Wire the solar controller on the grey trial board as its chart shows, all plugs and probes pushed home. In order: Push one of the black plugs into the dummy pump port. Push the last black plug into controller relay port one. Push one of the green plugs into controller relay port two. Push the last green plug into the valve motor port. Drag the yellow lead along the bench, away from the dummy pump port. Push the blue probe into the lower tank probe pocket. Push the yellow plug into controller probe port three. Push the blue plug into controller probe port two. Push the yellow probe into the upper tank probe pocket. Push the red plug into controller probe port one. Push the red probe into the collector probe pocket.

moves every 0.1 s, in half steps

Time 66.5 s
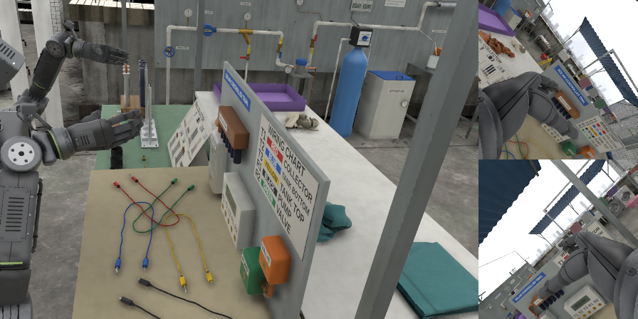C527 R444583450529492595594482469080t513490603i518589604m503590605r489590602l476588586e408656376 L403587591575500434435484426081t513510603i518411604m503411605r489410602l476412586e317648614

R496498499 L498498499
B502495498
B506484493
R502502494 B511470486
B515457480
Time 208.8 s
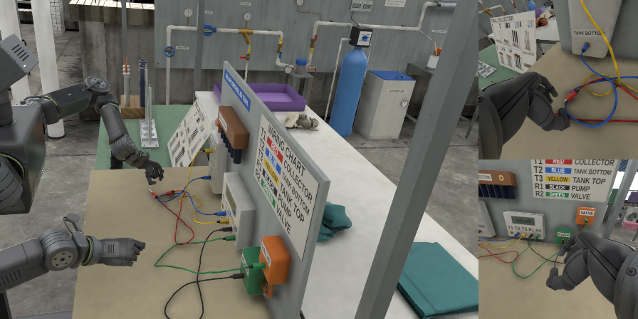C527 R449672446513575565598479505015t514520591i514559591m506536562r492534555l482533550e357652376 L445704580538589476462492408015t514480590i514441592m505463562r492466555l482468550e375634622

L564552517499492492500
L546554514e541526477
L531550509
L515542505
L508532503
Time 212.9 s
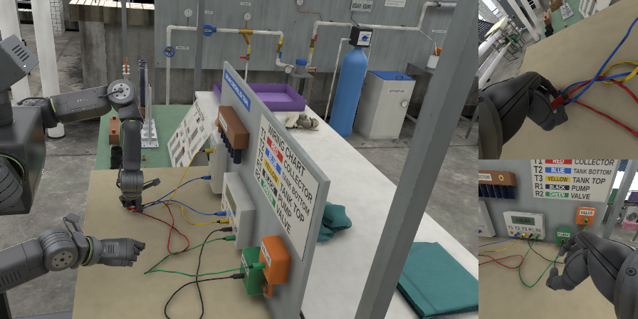C527 R449672446513575566598479505015t514520591i514559591m506536562r492534555l482533550e357652376 L431712544522597504558490419003t515472590i516452592m506462553r492465547l482465542e415618573

L463506435496454511500e514504444
L461510434494454511500e513520458
L464518441492458513500e513532474
L468528452490466510500e510542490
L476532465490478508500e508546499
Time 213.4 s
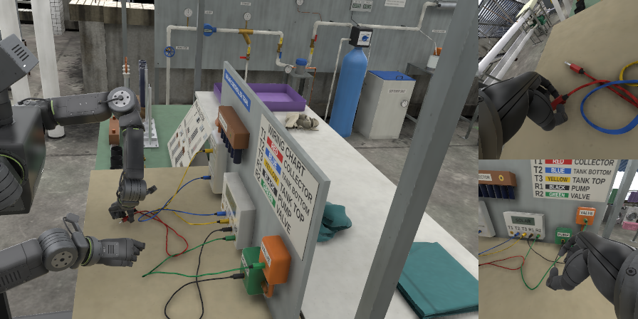C527 R449672446513575566598479505015t514520591i514559591m506536562r492534555l482533550e357652376 L424715531513599505580493440003t515472590i516452592m506462553r492465547l482465542e417621564

L482532477493486507500e506542503
L486524485493492505500
L490518490495494503500
hold
hold
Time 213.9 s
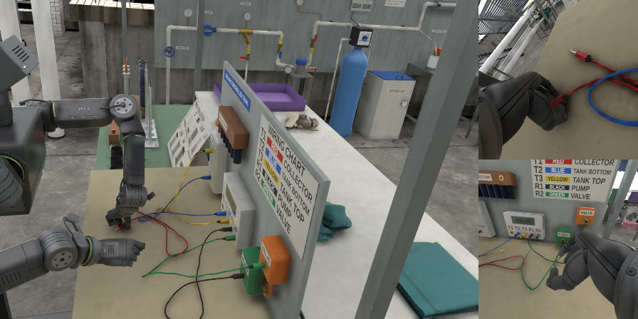C527 R449672446513574566598480505015t514520591i514559591m506536562r492534555l482533550e357653376 L422720528510599503583493445003t515472590i516452592m506462553r492465547l482465542e418627565

hold
hold
L498500502t501490496i501510495
Lt501500500i500501500
Lt500501500i501499500
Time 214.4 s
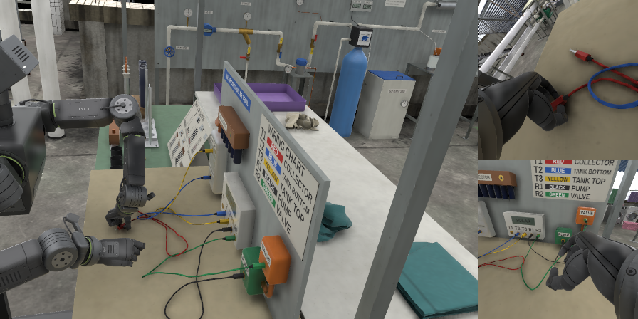C527 R449672446513574566598479505015t514520591i514559591m506536562r492534555l482533550e357653376 L422720528510600503583493445005t515474591i515452593m506462553r492465547l482465542e418627565

Lt500501499i501499499
Lt499502499i500498499
Lt500503499i500498499
Lt499508500i498490499m500501503r500500502l500501503
Lt499506501m500501506r500501503l500501502
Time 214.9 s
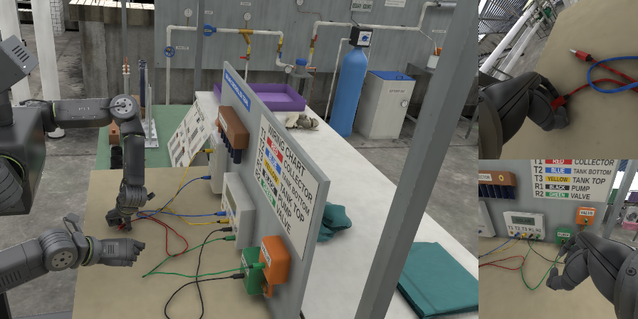C527 R449672446513574566598479505015t514520591i514559591m506536562r492534555l482533550e357653376 L422720528510599503583493445014t514480590i515445591m506463555r492465548l482465544e418627565

Lt500502501i499494500m500501506r500502506l500501504
Lm500500505r500501505l501502503
Lm500500504r500500503l501502503
Lr500500502l501501503
L494490501r500500502l500500502
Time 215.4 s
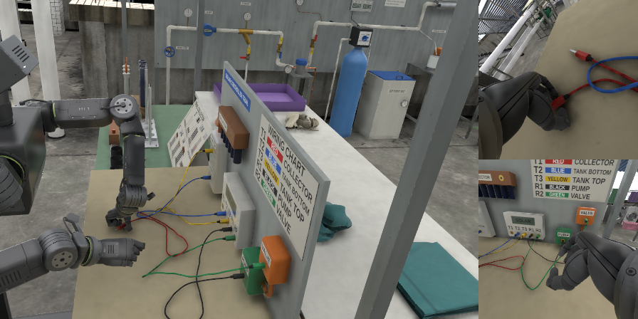C527 R449672446513574566598479505015t514520591i514559591m506536562r492534555l482533550e357653376 L422720528510599503583493445015t514480591i514441591m506464562r492466554l482467548e418627565

L486474498
L457454490l500500501
L416438479500502500500r500500501
L400440478498514498500
L413456485495534495500
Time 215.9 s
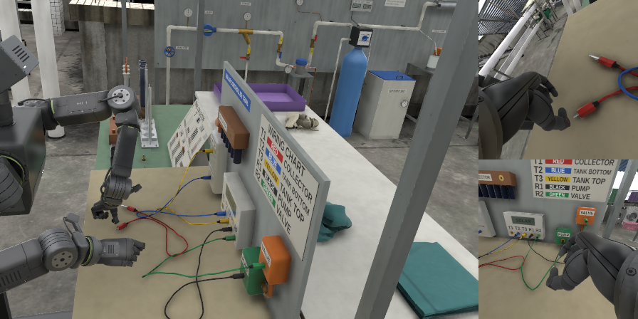C527 R449672446513574566598479505015t514520591i514559591m506536562r492534555l482533550e357653376 L410710525511599502581492442015t514480591i514441591m506464562r492466555l482467550e417620565

L444474494493554493500
L477490504491566492500
L500496510491570492500e498488498
L512500514492572490500
L516502515490572490500
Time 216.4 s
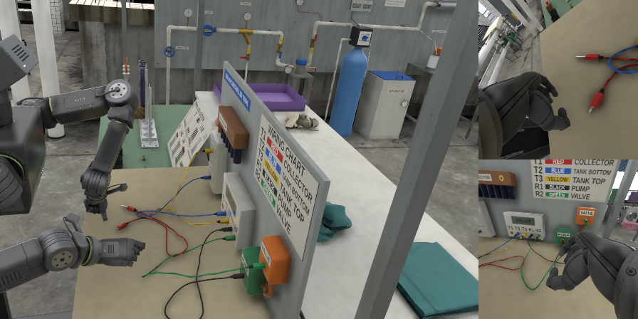C527 R449672446513574566598479505015t514520591i514559591m506536562r492534555l482533550e357652376 L407708526515598489546484413015t514480591i515441591m506464562r492466555l482467550e416615564

L516502513490572488500
L516502513490572488500
L518502513492572488500
L518502513492572488500
L518502513490572488500e488488532
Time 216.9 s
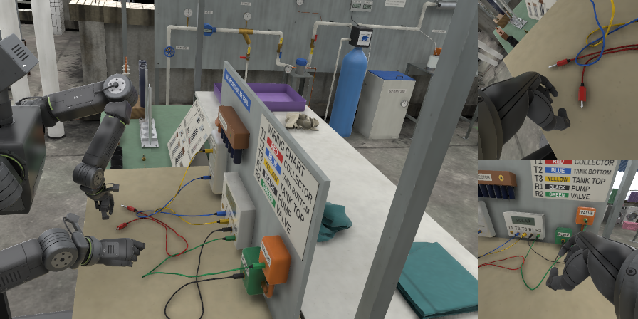C527 R449672446513574566598479505015t514520591i514559591m506536562r492534555l482533550e357652376 L411709528513596475495476403015t514480591i515441591m506464562r492466555l482467550e414611566

L518502515490572488500e487490540
L516502515490572488500e485494548
L518500513490572488500e482508566
L518502513490572488500e477524587
L518502513490572488500e471526596
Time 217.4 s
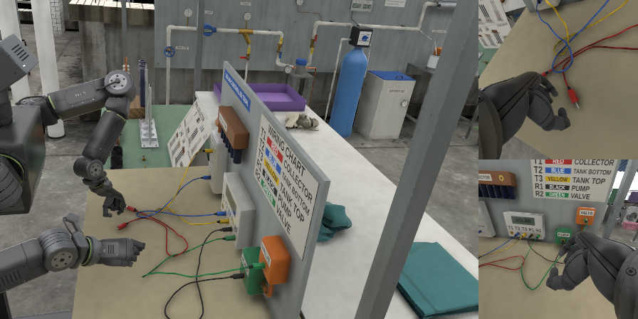C527 R449672446513574566598479505015t514520591i514559591m506536562r492534555l482533550e357652376 L415710530505593463447471420015t514480591i515441591m506464562r492466555l482467550e411611578

L518502513490572488500e463530597
L518502513490572488500e454534602
L518502511490572488500e445538604
L520502512490572488500e437542603
L520502514490572488500e435536590
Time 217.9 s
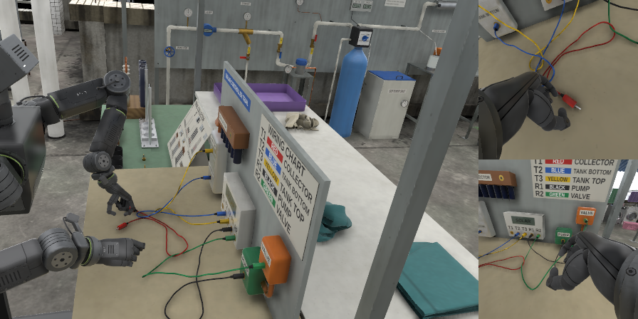C527 R449672446513574566598479505015t514520591i514559591m506536562r492534555l482533550e357652376 L419710532491590458413472459015t514480591i515441591m506464562r492466555l482467550e402618598

L520502514490572486500e435534580
L520502514490572486500e440528567
L520502512490572488500e448522554
L520502512490572488500e464506532
L521502510490572488500e484490511
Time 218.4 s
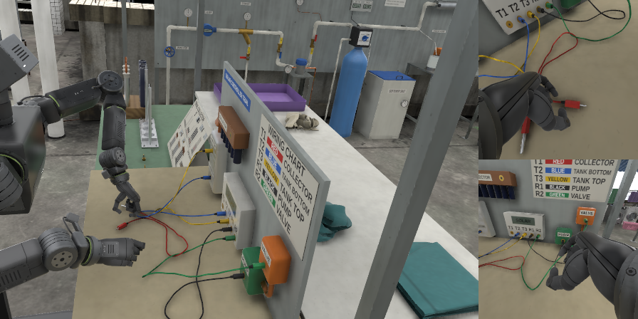C527 R449672446513574566598479505015t514520591i514559591m506536562r492534555l482533550e357652376 L423711534477589460403479509015t514480591i515441591m506464562r492466555l482467550e391623611

L521502510488572488500e506468487
L519500509490564490500e519460473
L515498507492550490500e519466475
L511496506495536493500e513482482
L510498502495528493500e505502497
